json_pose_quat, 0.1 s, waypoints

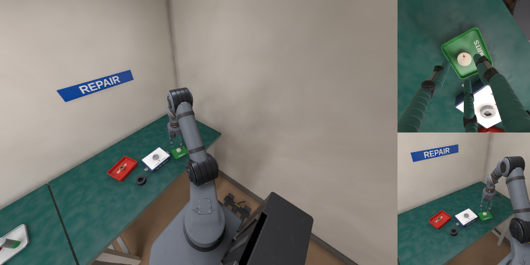R 530 -282 76, 3 1 -100, -100 2 -3, 54. Camera -6 105 809, 48 -55 -69, -76 -65 0
{"arm": {"position": [0.530, -0.282, 0.076], "rotation": [0.014, -0.700, 0.714, -0.006], "gripper": 0.054}}

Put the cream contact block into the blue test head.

{"arm": {"position": [0.529, -0.284, 0.056], "rotation": [0.001, -0.697, 0.717, 0.002]}}
